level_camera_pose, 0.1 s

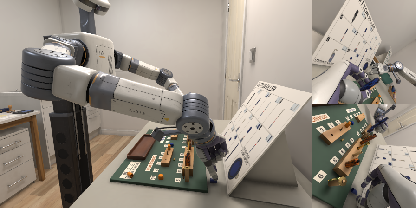R 156 284 462, 32 94 -9, 29 0 96, 11, tips 15 28 124, 16 65 126, 6 43 75, -10 40 67, -21 39 60. L 151 223 769, -59 0 -81, -81 -1 59, 10, tips 16 -34 124, 24 -59 125, 6 -60 125, -10 -43 56, -22 -42 51. Base. Camera 1121, -1 18 98, 100 3 0
R539571365532594491529500596011t500500500i500500500m500500500r500500500l500500500 L538556442441500419419499559010t500500500i500500500m500500500r500500500l500500500 B500500500

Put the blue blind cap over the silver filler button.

R539571365533594491528500596011m500500499r501500500 L538556442441500419419499559000t500490497i499505498m500504498r500501500
